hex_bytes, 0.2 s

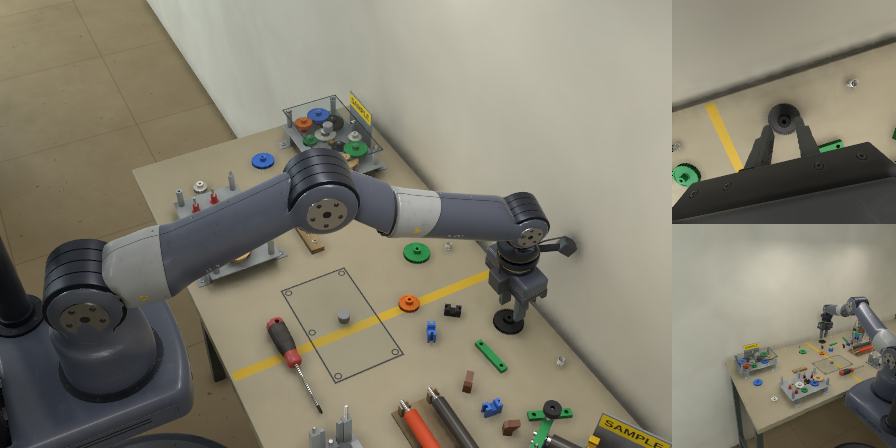R 306 1036 858, 10 99 5, 45 0 -89, 32. Base. Camera 1907, 0 70 72, 100 1 0

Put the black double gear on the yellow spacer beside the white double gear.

7E17FF88C800800800B62800800800
